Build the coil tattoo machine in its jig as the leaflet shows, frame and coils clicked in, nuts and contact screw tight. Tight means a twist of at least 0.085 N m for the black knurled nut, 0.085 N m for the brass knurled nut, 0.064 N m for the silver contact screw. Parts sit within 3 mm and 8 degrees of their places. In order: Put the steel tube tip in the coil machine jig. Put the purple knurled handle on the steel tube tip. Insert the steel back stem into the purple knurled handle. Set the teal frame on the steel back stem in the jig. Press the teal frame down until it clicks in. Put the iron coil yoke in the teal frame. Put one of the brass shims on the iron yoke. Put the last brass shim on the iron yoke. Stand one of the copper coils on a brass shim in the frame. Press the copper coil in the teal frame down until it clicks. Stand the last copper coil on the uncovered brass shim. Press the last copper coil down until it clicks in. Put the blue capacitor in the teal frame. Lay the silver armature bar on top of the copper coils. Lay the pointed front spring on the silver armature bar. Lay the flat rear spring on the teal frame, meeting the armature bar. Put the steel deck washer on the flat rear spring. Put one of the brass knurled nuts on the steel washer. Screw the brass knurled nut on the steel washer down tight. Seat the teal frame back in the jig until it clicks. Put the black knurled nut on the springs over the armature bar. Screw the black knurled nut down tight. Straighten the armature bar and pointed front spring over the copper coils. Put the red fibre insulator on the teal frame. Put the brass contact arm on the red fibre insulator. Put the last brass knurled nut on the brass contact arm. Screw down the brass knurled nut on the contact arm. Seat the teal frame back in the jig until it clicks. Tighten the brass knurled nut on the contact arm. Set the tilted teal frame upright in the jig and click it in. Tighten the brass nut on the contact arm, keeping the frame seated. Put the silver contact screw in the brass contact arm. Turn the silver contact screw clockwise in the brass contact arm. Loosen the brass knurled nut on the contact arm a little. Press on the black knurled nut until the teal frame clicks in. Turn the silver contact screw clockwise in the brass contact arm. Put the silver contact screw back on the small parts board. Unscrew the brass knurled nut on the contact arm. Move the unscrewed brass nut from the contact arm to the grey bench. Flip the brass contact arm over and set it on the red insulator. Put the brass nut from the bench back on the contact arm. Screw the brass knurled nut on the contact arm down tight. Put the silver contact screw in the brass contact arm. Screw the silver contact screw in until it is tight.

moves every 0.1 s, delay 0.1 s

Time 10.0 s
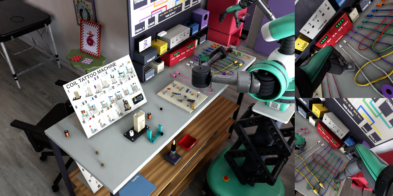C541 R629687662500600499414500552096t515488623i521606624m504606625r487607622l472604602e715693656 L593749621496600506556507417000t515463624i516445625m506456572r490460564l479461557e565694524

Li502510497m500500497r500500497
Lm500500497l500500498
Lm500500497r500500497l500500498
hold
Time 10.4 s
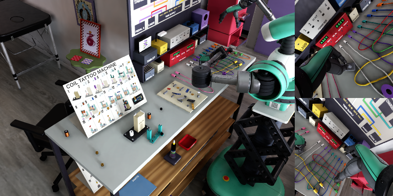C541 R629687662500600499414500552096t515488623i521606624m504606625r487607622l472604602e715693656 L593749621496600506556507417000t515462624i517445625m506456568r490460561l479460555e565694524

L500495499m500500497r500499497l500499498
L500486499
L500477500m500500497l500499498
L500472500m500499498r499499499
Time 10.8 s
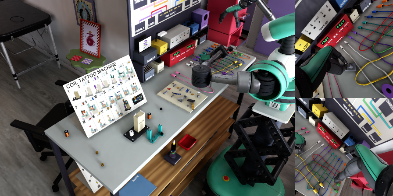C541 R629687662500600499414500552096t515488623i521606624m504606625r487607622l472604602e715693656 L593745620496600506555508417000t515462624i517445625m506456565r490459558l479459552e565694523

L500477500
hold
Lt502490497m500500499r500499499
L500500499
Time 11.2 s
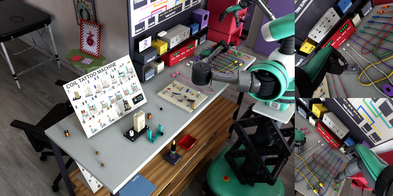C541 R629687662500600499414500552096t515488623i521606624m504606625r487607622l472604602e715693656 L593738621496600506555508417000t515462624i517445625m506455563r490458557l478459551e565690523

hold
L499499498
L493495491500499500500
L485491482e494493479
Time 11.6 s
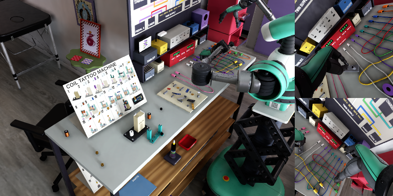C541 R629687662500600499414500552096t515488623i521606624m504606625r487607622l472604602e715693656 L592738619496600506556507417000t515463624i517445625m506455563r490458556l478459551e564690522

L477486472500498500500e491490466
L471483466500498500500e492490459
L468481461500498500500e494492452
L467479460500498500500
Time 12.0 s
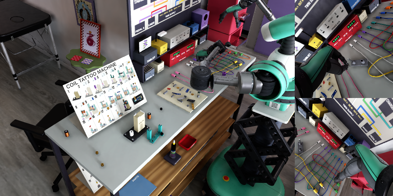C541 R629687662500600499414500552096t515488623i521606624m504606625r487607622l472604602e715694657 L583733609496600506558508419000t515463624i517445625m506455563r490458556l478459551e561687511

L467480459500498500500
L466480459500498500500
L466480459499498500500
L466480459499498500500
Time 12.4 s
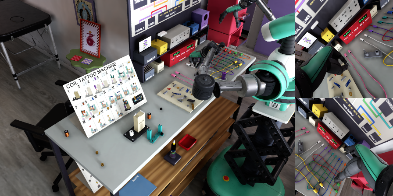C541 R629687662500600499414500552096t515488623i521606624m504606625r487607622l472604602e715693656 L570724592495600507560508420000t515463624i517445625m506455563r490458556l478459551e561685490

L466483459499498500500e514494454
L465487458500498500500
L464492457500498500500
L464497457500497500500
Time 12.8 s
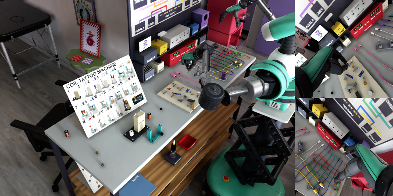C541 R629687662500600499414500552096t515488623i521606624m504606625r487607622l472604602e715693656 L556718576495600506562508422000t515463624i517445625m506455563r490458556l478459551e567683471

L464499457500497500500
L464499457499497500500
L463499456
L464500457500498499500
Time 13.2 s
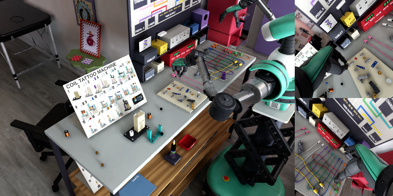C541 R629687662500600499414500552096t515488623i521606624m504606625r487607622l472604602e715693656 L539718556495600506565508425000t515463624i517445625m506455563r490458556l478459551e578685453

L464500456500497499500
L464499457500497500500
L463500457500498501500
L464500457500498500500e512503488
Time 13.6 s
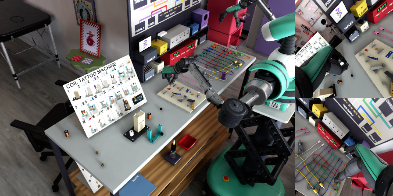C541 R629687662500600499414500552096t515488623i521606624m504606625r487607622l472604602e715693656 L525718539495600506568508427000t515463624i517445625m506455563r490458556l478459551e585685445

L464500457500497500500e510503491
L464500457500497500500e507503493
L463499457e503501496
L464500456500498500500
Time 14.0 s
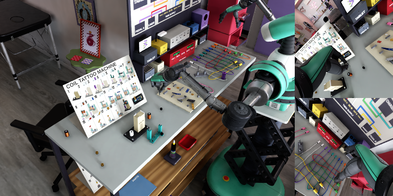C541 R629687662500600499414500552096t515488623i521606624m504606625r487607622l472604602e715693657 L512718523495600506570508429000t515463624i517445625m506455563r490458556l478459551e588686443

L464500456500497500500
L464500457500497500500
L464499458500498500500
L464500457500498500500
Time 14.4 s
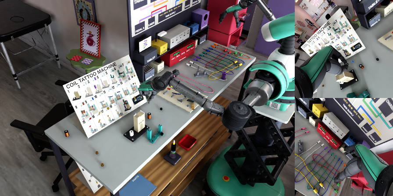C541 R629687662500600499414500552096t515488623i521606624m504606625r487607622l472604602e715693656 L497718506496600506572507431000t515463624i517445625m506455563r490458556l478459551e587686444

L464500457500497500500
L465502457500497501500
L468511461500497501500
L472523467
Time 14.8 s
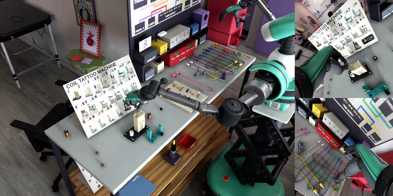C541 R629687662500600499414500552096t515488623i521606624m504606625r487607622l472604602e715693656 L483718489496600507574508434000t515463624i517445625m506455563r490458556l478459551e582685448

L482537479
L491545491
L498544498
L500534500
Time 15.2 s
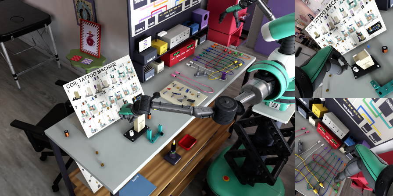C541 R629687662500600499414500552096t515488623i521606624m504606625r487607622l472604602e715693656 L476734481496600506575507434000t515463624i517445625m506455563r490458556l478459551e578687453

L501519500
hold
hold
hold
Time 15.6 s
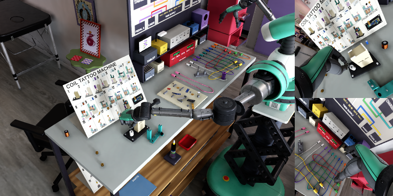C541 R629687662500600499414500552096t515488623i521606624m504606625r487607622l472604602e715693656 L476741481495600506575508434000t515463624i517445625m506455563r490458556l478459551e578688453

hold
L501501500
L502502501499500501500
L502503501
L501502500
L501501500
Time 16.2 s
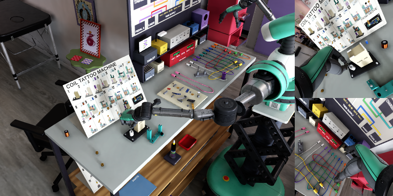C541 R629687662500600499414500552096t515488623i521606624m504606625r487607622l472604602e715693656 L477741481494600505575508434000t515463624i517445625m506455563r490458556l478459551e578688452

hold
Lt503489497r500499499l500499500
hold
hold
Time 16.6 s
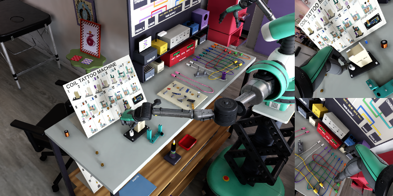C541 R629687662500600499414500552096t515488623i521606624m504606625r487607622l472604602e715693656 L477742481494600505575508434000t516462624i517445625m506455563r490458556l478459551e579688452

L500500499
L500502499
L500503500500499501500
L500503500
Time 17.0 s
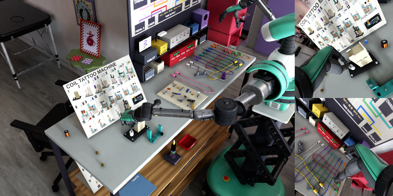C541 R629687662500600499414500552096t515488623i521606624m504606625r487607622l472604602e715693656 L477742481494600505575508434000t517462624i517445626m506455563r490457556l478458551e579688452

L500503500
L500504500t500490496
L500506500
L500506500
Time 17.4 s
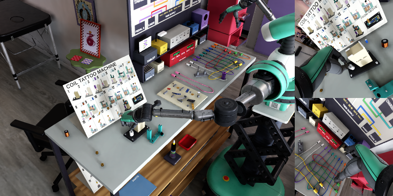C541 R629687662500600499414500552096t515488623i521606624m504606625r487607622l472604602e715693656 L477743481493600505576509435000t517462624i517445626m506455563r490457556l478458551e579688452

L500506500
L500505500
L500506500
L500506500
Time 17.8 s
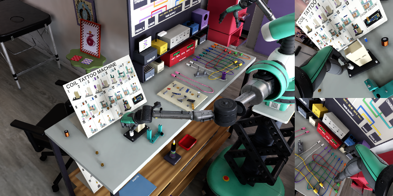C541 R629687662500600499414500552096t515488623i521606624m504606625r487607622l472604602e715693656 L477746481493600505576508435000t516462624i517445626m506455563r490457556l478458551e579689452

L500505500
hold
hold
hold
